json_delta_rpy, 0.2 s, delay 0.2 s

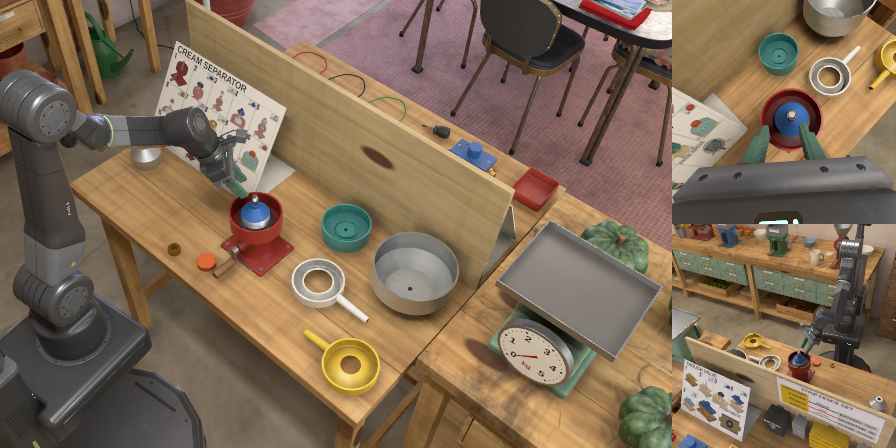R 516 -135 230, 32 -35 -88, -74 -67 -1, 42. Base. Camera -333 -876 1423, 56 31 -76, 55 -84 6

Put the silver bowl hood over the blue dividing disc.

{"arm": {"position": {"x": 6.6, "y": 46.3, "z": -6.8}, "rotation": {"roll": -0.2, "pitch": -0.1, "yaw": 4.7}, "grip": 0.56}}
